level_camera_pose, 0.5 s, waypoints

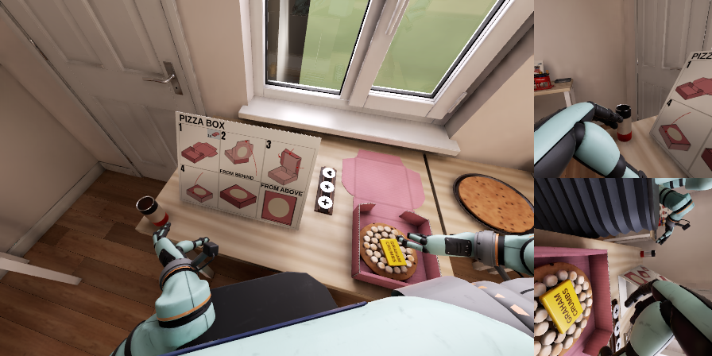R 370 490 179, 0 81 58, -100 0 -1, 40, tips 13 3 97, 13 76 98, 5 36 62. L -192 469 179, 10 71 70, 95 14 -28, 81, tips 13 10 103, 18 -89 104, 3 -89 105. Base. Head -12 52. Camera 1480, 0 81 59, 100 0 0
R593623295500581558400500499040t500500500i500500500m500500500 L452617295510571570595514472081t500500500i500500500m500500500 B500500500 E500500

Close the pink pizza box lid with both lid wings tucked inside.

R592623295500581558400500499040i500500501 L451618295510571570595514472081 B484482450
